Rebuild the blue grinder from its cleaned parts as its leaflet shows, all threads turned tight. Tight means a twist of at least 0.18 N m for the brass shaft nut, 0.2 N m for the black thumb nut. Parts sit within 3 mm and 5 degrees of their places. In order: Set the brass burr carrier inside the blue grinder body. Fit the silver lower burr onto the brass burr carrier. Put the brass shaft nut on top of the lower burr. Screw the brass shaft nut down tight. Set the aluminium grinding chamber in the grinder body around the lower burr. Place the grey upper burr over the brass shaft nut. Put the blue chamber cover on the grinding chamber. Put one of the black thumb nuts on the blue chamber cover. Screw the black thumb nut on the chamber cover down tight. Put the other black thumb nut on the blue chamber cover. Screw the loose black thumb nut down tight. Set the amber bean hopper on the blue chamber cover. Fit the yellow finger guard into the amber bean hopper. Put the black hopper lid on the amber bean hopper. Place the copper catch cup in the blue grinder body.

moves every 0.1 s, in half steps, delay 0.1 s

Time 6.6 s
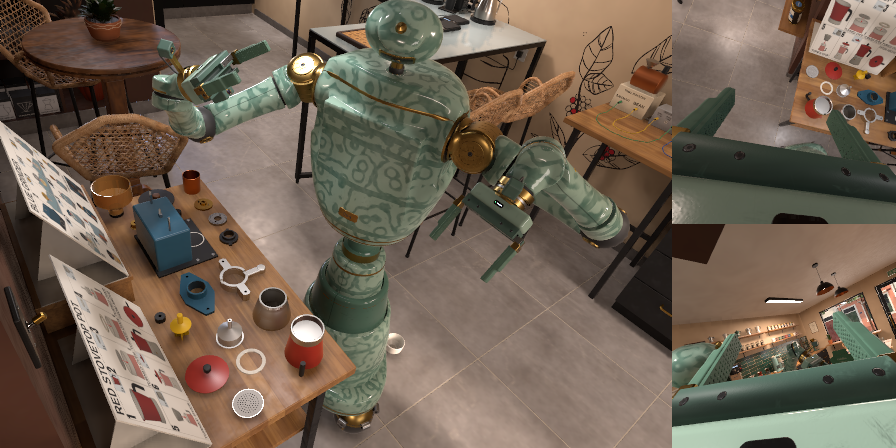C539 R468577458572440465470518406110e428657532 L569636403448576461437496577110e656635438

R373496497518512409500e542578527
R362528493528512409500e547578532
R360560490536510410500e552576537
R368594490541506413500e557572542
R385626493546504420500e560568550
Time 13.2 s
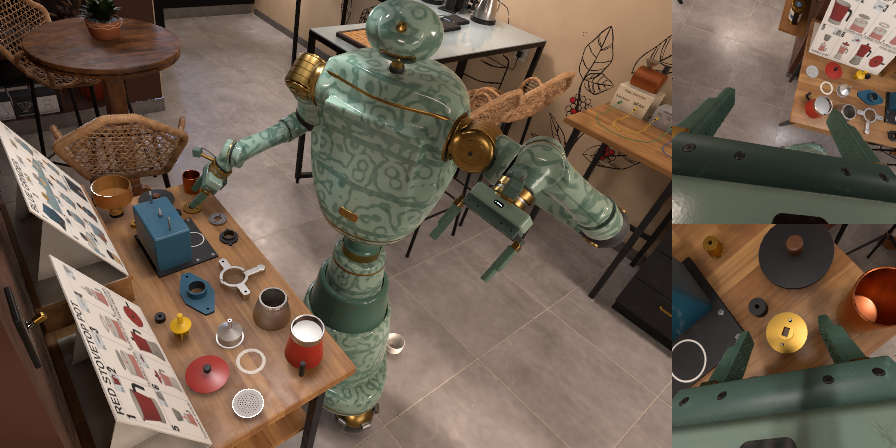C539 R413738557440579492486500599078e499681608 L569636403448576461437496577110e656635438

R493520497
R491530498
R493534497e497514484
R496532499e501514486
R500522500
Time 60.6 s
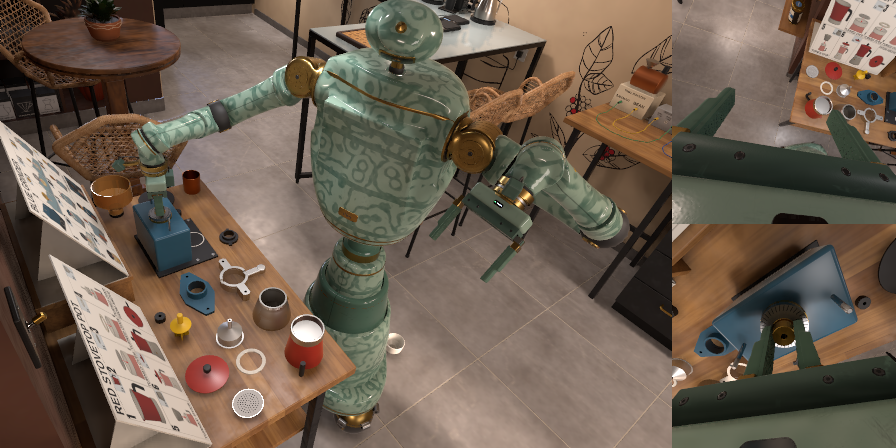C539 R404711504500600499479501598024e433669570 L569636403448576461437496577110e656635438

R500500502500618500500
R500500502500620500500e493486503
R500500502500620500500
R500500502500618498500
R500500502500618498500e493488503
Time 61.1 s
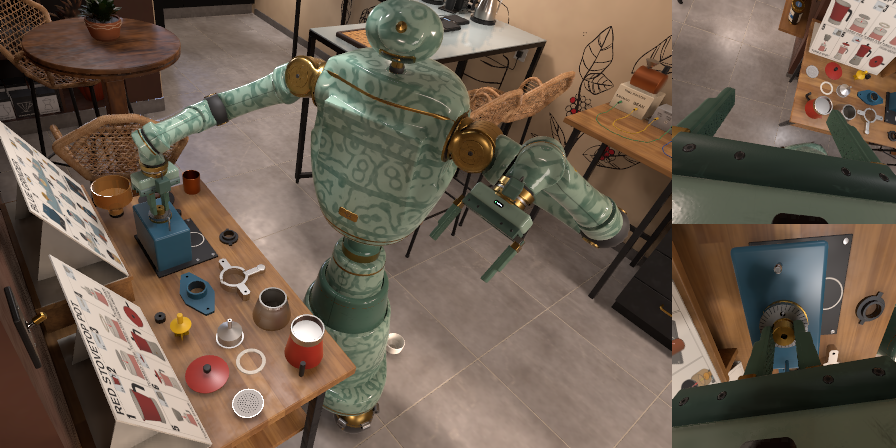C539 R404711504499600499578501563024e431664572 L569636403448576461437496577110e656635438

R500500502500620500500
R500500502500620500500
R500500502500618498500e494488501
R500500502500618498500
R500500502500620498500
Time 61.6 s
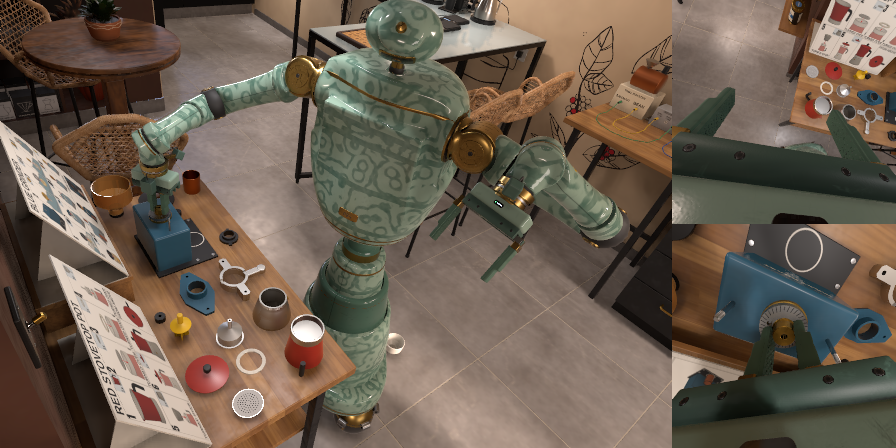C539 R404711504500600499592500460024e429661573 L569636403448576461437496577110e656635438

R500500502500620498500e494490501
R498500502500618498500
R498500502500618500500
R498500502500620500500
R498500502500620500500e496490501
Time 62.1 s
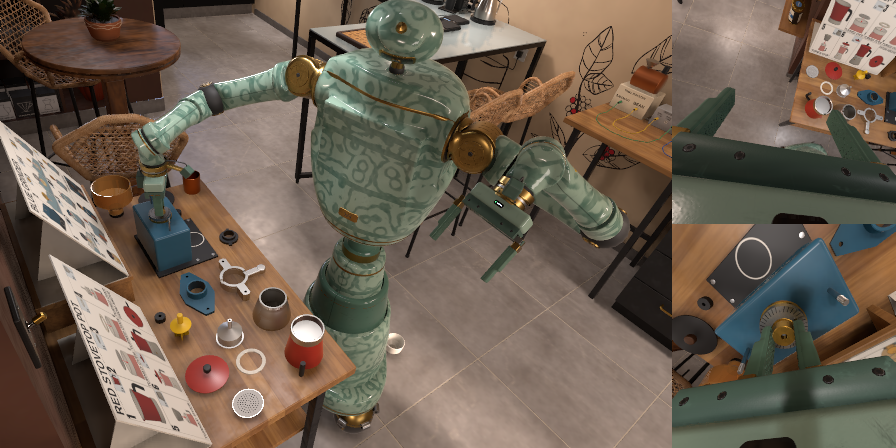C539 R404711504500600499508499400024e427658574 L569636403448576461437496577110e656635438

R498500502500620500500
R498500502500592500500
R499500504500548500500
hold
hold
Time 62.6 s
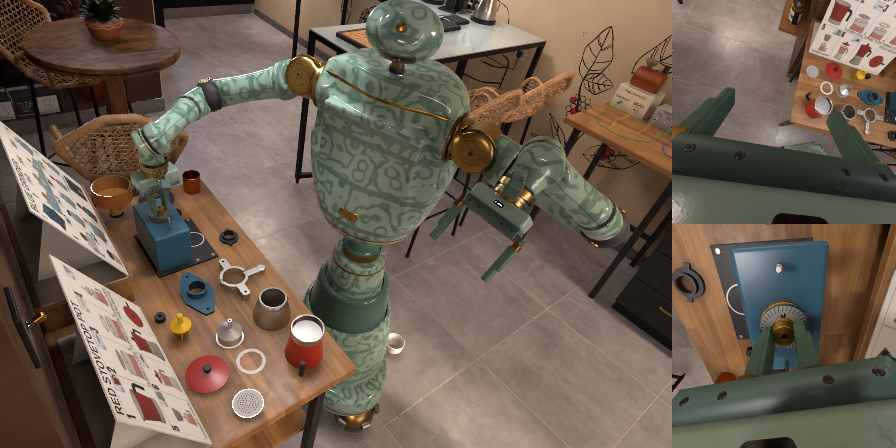C539 R404711504500600499429499429024e426655574 L569636403448576461437496577110e656635438

hold
R498500502500498500511
hold
hold
hold
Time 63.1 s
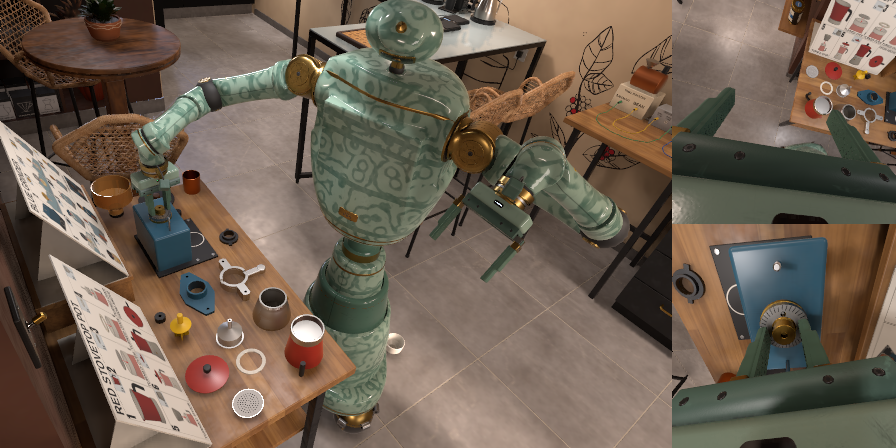C539 R404711504500600499429499430035e426655574 L569636403448576461437496577110e656635438

R502498500500474500500
R502498500500428500500e504510497
R500500500500392500500
R500500502500380500500
R500500500500380500500e506514497
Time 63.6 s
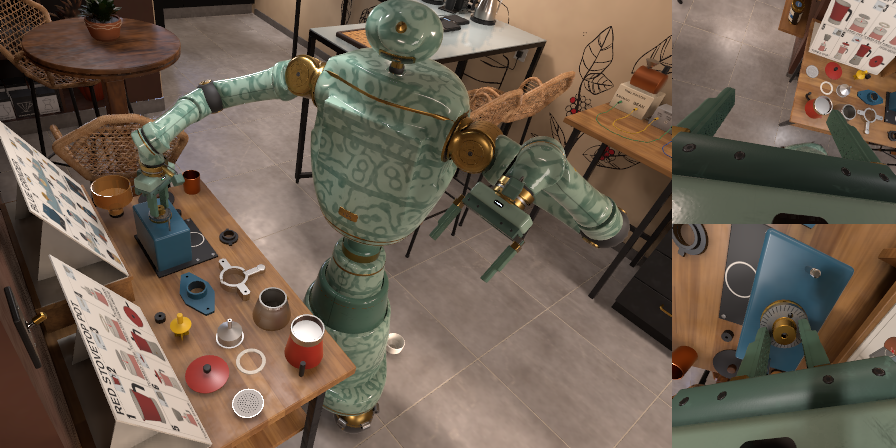C539 R404711504500600499477499403035e427656574 L569636403448576461437496577110e656635438

R502498500500380500500
R502500500500380500500
R500500500500380500500e507514497
R500500500500380500500
R500500500500380502500
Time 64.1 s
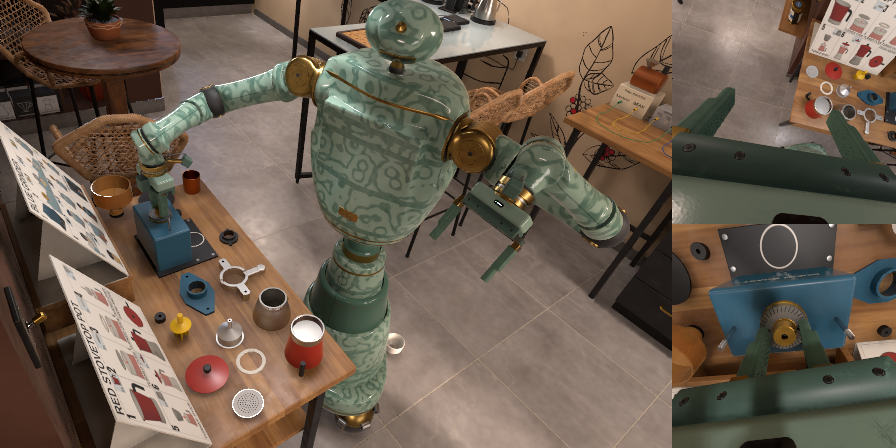C539 R404711504500600498577499436035e428660573 L569636403448576461437496577110e656635438

R500500502500380502500e507516497
R500500502500382500500
R500498500500380500500
R500498500500380502500e507514495
R500500500500380502500
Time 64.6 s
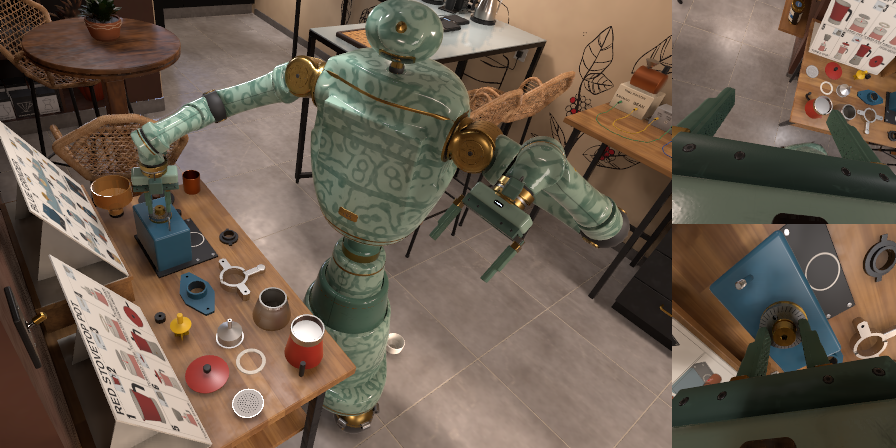C539 R404711504500600499592500539035e430663573 L569636403448576461437496577110e656635438

R500500500500382500500
R500498500500380500500e509516492
R500500500500380500500
R500500500500380500500
R500500500500380500500e509518494
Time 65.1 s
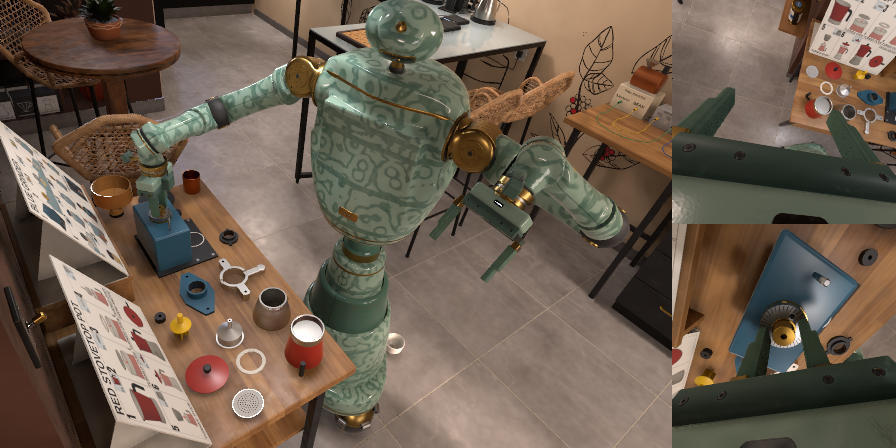C539 R404711504500600499508501600035e432667571 L569636403448576461437496577110e656635438

R500500500498380502500
R502500500498380500500e513520493
R500498500500380500500
R500498502500380502500e512518490
R500500500500408502500
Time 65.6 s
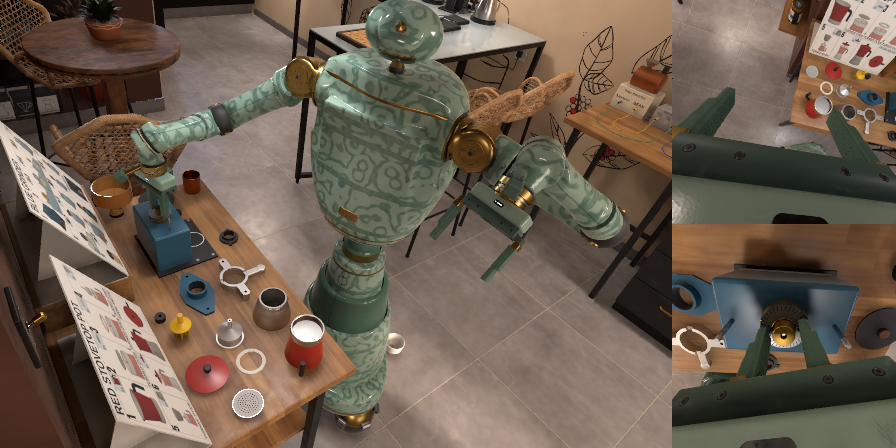C539 R404711504500600499414501552035e435671569 L569636403448576461437496577110e656635438

R500500500500454500500
hold
hold
hold
R500500502500500500465
hold
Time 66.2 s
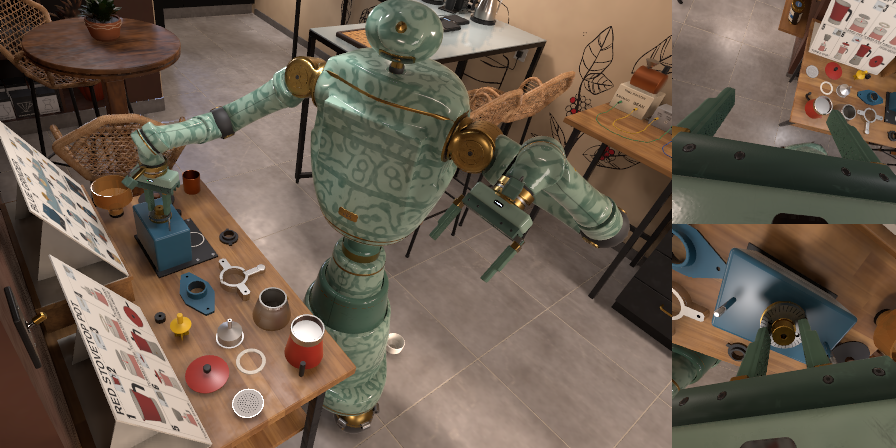C539 R404711504500600499403500523035e436673568 L569636403448576461437496577110e656635438

hold
hold
R500500500500524500500
R500500500500568500500
R500500500500600500500e491488508
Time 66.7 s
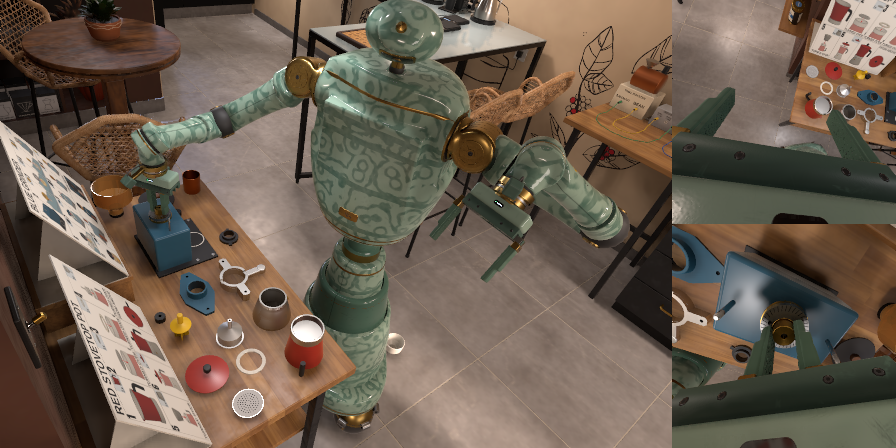C539 R404711504500600499406501535024e436673568 L569636403448576461437496577110e656635438

R500500502500610500500
R500500502500610500500e493486507
R500500502500612500500
R500500502500612500500
R500500502500610498500e491488504
